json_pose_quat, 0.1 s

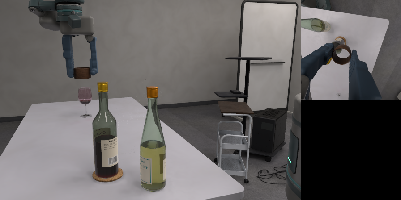R 713 197 344, 1 0 -100, 81 58 1, 44. Camera 195 731 417, 46 -87 -21, -89 -46 -1
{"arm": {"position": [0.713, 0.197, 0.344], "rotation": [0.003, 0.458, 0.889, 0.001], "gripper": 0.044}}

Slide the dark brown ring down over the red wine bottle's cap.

{"arm": {"position": [0.708, 0.161, 0.361], "rotation": [0.002, 0.458, 0.889, -0.001], "gripper": 0.035}}
